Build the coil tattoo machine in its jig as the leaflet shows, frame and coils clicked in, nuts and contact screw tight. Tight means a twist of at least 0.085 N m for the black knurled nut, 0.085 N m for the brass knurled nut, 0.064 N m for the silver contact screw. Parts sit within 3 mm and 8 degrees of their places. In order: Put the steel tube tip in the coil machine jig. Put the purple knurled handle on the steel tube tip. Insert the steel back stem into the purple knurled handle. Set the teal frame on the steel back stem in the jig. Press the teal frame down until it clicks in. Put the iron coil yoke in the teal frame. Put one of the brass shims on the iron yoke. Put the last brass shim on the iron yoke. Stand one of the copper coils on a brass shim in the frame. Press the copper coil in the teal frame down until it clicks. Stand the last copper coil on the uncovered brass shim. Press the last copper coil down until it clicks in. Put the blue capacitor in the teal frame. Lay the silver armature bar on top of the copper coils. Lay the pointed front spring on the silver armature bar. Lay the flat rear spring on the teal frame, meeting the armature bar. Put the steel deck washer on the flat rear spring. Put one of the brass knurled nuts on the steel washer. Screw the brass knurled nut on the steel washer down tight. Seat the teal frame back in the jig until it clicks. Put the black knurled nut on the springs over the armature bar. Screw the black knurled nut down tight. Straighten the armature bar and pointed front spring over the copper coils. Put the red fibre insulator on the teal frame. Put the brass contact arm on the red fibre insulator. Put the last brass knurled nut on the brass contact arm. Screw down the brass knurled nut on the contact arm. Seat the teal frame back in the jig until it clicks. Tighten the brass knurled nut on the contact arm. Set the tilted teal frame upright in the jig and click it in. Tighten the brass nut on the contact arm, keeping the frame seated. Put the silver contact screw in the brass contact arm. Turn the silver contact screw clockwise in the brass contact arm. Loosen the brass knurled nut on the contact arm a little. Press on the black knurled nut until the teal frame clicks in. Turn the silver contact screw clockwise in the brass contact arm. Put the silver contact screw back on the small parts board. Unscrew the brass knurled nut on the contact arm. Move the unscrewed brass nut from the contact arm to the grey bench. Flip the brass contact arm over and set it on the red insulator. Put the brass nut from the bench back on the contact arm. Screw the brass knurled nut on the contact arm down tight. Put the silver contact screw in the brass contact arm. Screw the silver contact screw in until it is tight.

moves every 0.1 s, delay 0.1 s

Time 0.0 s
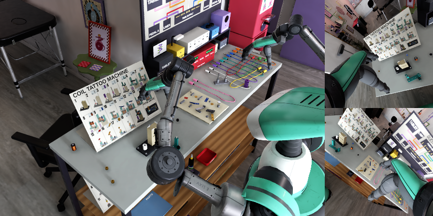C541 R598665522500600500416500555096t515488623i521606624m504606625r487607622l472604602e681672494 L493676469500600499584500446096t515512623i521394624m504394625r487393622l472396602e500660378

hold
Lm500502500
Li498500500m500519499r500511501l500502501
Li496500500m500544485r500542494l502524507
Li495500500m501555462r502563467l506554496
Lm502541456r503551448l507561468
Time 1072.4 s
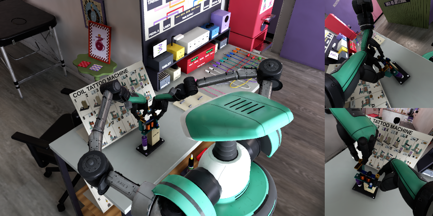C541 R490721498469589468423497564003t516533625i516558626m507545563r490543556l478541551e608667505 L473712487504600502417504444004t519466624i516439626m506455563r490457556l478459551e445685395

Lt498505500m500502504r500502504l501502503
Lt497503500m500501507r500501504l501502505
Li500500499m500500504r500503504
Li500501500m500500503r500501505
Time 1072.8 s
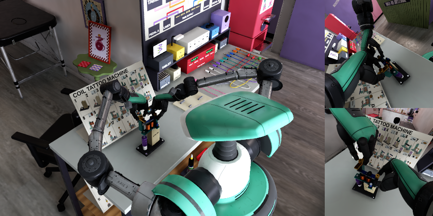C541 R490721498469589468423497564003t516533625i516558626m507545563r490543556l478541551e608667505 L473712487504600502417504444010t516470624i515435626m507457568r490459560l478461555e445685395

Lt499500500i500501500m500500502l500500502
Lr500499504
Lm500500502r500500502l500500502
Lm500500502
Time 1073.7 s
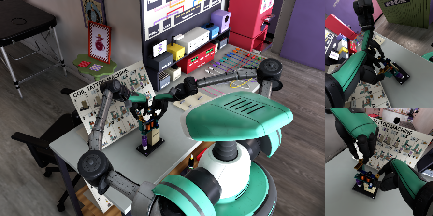C541 R490721498469589468423496564006t515531625i516560627m507545563r490543556l478541551e608667505 L473709487504600502417504444009t515471624i515436626m506457574r490460566l479461559e446684395

Rt500499499i500502499 L500482500
Rt500498499i500502499 L500490500
Rt500494499i500508499m500498503r500499502l500500502
Rt500495500i499506500m500499503r501497504l500499503
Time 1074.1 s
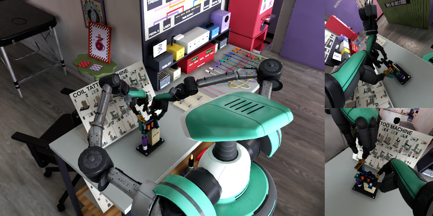C541 R490721498469589468423496564009t515530624i516562626m507545563r490543556l478541551e608667505 L473704487504600502417504444010t515471624i515436626m507456574r490460566l479461559e446681396

Rt500498500i499504500m499499507r500498506l501498506
R501498500m499499507r500499503l501498505
R503491503m500500506r500500502l500500503
R506482506m500500504r500500502l500500502
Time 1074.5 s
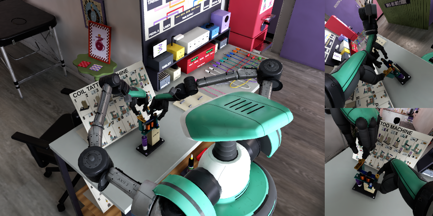C541 R490721498469589467423497564014t515527624i515568626m506543571r490540562l479539557e609667505 L473704487504600502417504444010t515471624i515436626m507456574r490460566l479461559e446681396

R508476508l500500502
R509475508m500500502r500500502
R506483505r500500502
Rr500500502
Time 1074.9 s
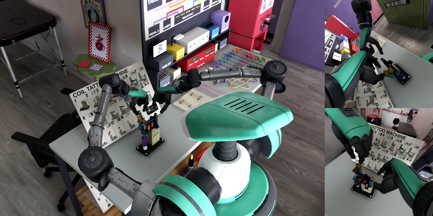C541 R493712501469589468423496564013t515527624i515567626m506543574r490540564l478539559e612668504 L473704487504600502417504444010t515471624i515436626m507456574r490460566l479461559e446681396

R500499500
hold
hold
R506497504501500499500t500499500 L497495496500497500500
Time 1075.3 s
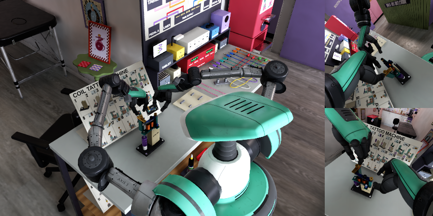C541 R493711501469589468423496564014t515527624i515567625m507543574r490540566l478539559e613668504 L473704487504600502417504444010t515471624i515436626m507456574r490460566l479461559e446681396

R513496510502499499500 L494490491500494500500
R524501517503498498500 L488489484500489501500
R533509523504497497500 L484492479499485501500
R539514528505497496500 L480494475499482500500
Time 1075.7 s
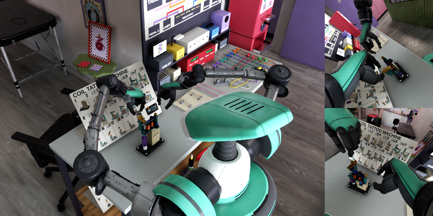C541 R500711506471591470422496563014t515526624i515567625m507543574r490540566l478539559e617672503 L470701483503600502424504435010t515471624i515436626m507456574r490460566l479461559e444680391

R541516530506497496500 L479494474499481500500e486496461
R542517530506496496500 L479493473499481500500e489494462
R542517530506496496500 L479493473499481500500e491495461
R542516530506496496500e516534482 L479492473499481500500e494495463
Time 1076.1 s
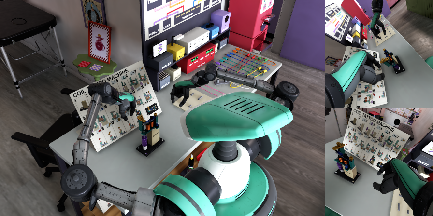C541 R519718520477595477419495558014t515526624i515567625m507543574r490540566l478539559e629694495 L460698471502600502446503416010t515471624i515436626m507456574r490460566l479461559e437678373

R542518530506497495500 L478495473499480500500e495497464
R542515531507497495500 L478492473499481500500e497496465
R542516531506497495500 L478493473499481500500e499496467
R543517531506497495500 L479494473499481500500e501495468
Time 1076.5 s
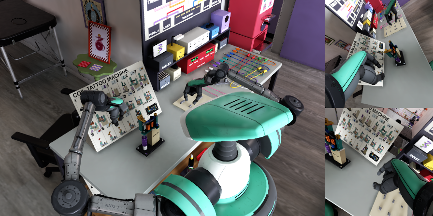C541 R536726532484597484416495554014t515526624i515567625m507543574r490540566l478539559e634706488 L451697460502600501471502404010t515471624i515436626m507456574r490460566l479461559e436677359

R542514531506496496500e507514485 L479491474499481501500e502494469
R542517530506496496500e505514488 L479494473499481500500
R542518530506497496500 L479495473499480500500
R541514531507497495500 L478491474499480500500
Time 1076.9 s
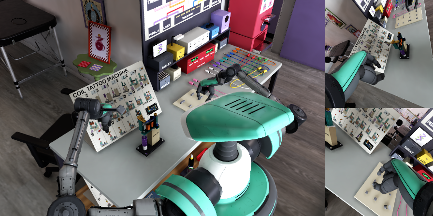C541 R551731543489599490413495550014t515526624i515567625m507543574r490540566l478539559e636710484 L444694450501600501495501400010t515471624i515436626m507456574r490460566l479461559e436675349

R541516530506497495500 L478494474499481500500
R540516529506497496500 L479493473499481501500
R537515527505497497500 L479493473499481501500
R527516520504498497500e502499498 L479493473499480500500
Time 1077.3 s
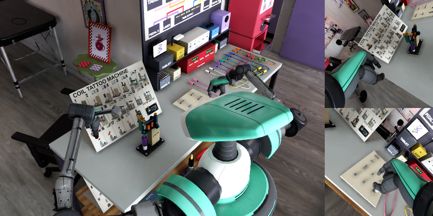C541 R568738555495600498411496546014t515526624i515567625m507543574r490540566l478539559e637713481 L435691440500600501522500402010t515471624i515436626m507456574r490460566l479461559e438675339

R517517513503499498500 L478494474499481500500
R507512506 L478494474499481500500
R503505502501500499500 L479493474499481500500
L482493476499483501500
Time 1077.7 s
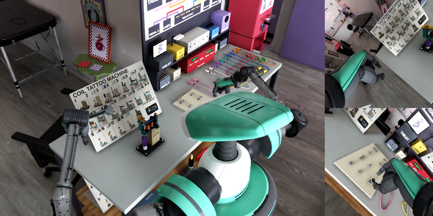C541 R574744560497600501410497544014t515526624i515567625m507543574r490540566l478539559e637714480 L426689429500600500548500412010t515471624i515436626m507456574r490460566l479461559e441675332

R500499499 L485495480499486501500
L491497488499491500500
hold
L499500500
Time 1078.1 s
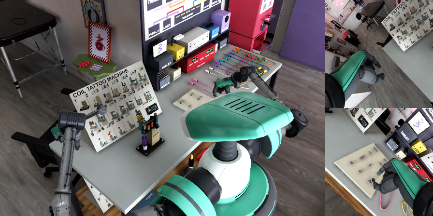C541 R574743560497600501410497544014t515526624i515567625m507543574r490540566l478539559e637714480 L421687422500600499562499421010t515471624i515436626m507456574r490460566l479461559e442676328

hold
L500500500
R500504500
R501511500500500501500
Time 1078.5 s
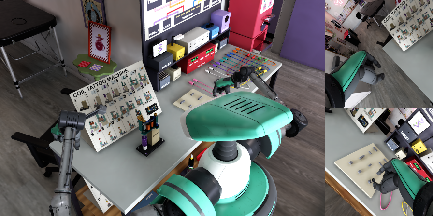C541 R574744560497600501410497544014t515526624i515567625m507543574r490540566l478539559e637714480 L421687423500600499562499421010t515471624i515436626m507456574r490460566l479461559e442675328

R501517501
R501517500
R500512500
hold
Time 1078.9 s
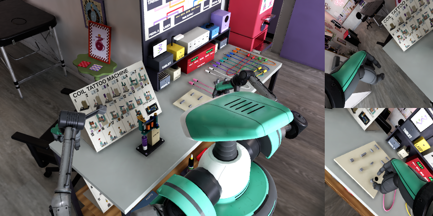C541 R575750560497600501410496544014t515526624i515567625m507543574r490540566l478539559e637715479 L421687423500600499562499421010t515471624i515436626m507456574r490460566l479461559e442675328

R500501500
hold
Rt499504500i500495500
hold
Rt500504500i501494500
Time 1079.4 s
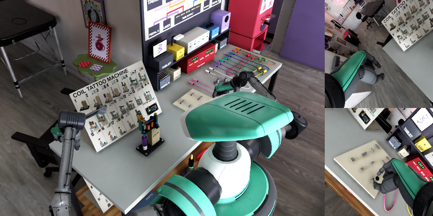C541 R575750560497600501410496544012t515528624i515565626m507543574r490540566l478539559e637716479 L421687423500600499562499421010t515471624i515436626m507456574r490460566l479461559e442675328

Rt500504500i500494500
Ri500494500
Rt500503500i500494500
Rt500501500i500497499
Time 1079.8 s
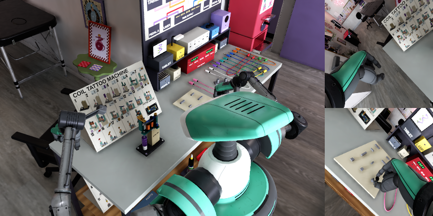C541 R575750560497600501410496544005t515531624i516559626m506543574r490540566l478539559e637716479 L421687422500600499562499421010t515471624i515436626m507456574r490460566l479461559e442675328

Rt501506498i501493497m500500498r500500499l501500499
Rt501509497i501491496m500500497r500500497l501500497
Ri501492497m500500497
Rt501509498m500500497r500500497
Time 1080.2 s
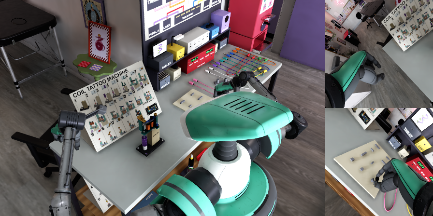C541 R575750560497600501410496544004t515532624i516558625m507543572r490540564l479539557e637716479 L421687423500600499562499421010t515471624i515436626m507456574r490460566l479461559e442675328

Ri501492498m500500497r500500497l500500498
Rm500500497l500501498
Rm500500497r500500497l500501498
hold
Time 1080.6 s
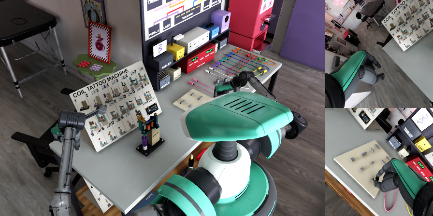C541 R575750560497600501410496544004t515532624i516558626m507544568r490540560l479540554e637716479 L421687422500600499562499421010t515471624i515436626m507456574r490460566l479461559e442675328

R500499500m500500497r500501497l500501498
R500493500
R500487500m500500497r500501498l500501498
R500481500
R500481500
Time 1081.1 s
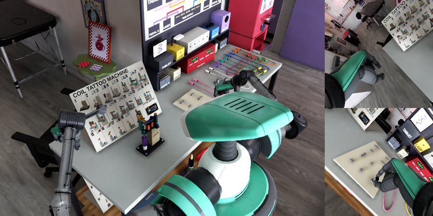C541 R575748560497600501410496544004t515532624i516558626m507544565r490541557l478541552e637715479 L421687423500600499562499421010t515471624i515436626m507456574r490460566l479461559e442675328

R500487500m500501498r500501499l500500499
R500494500
hold
Rr499501499
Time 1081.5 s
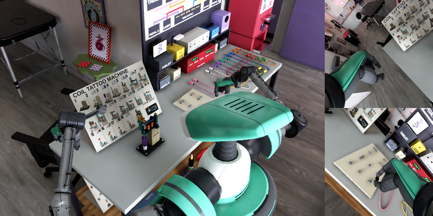C541 R575743560497600501410496544004t515532624i516558626m507545563r490542556l478542551e637714480 L421687422500600499562499421010t515471624i515436626m507456574r490460566l479461559e442675328

hold
R496496497500499500500
R489489491500496500500
R481481485500493500500
R475474480500490500500
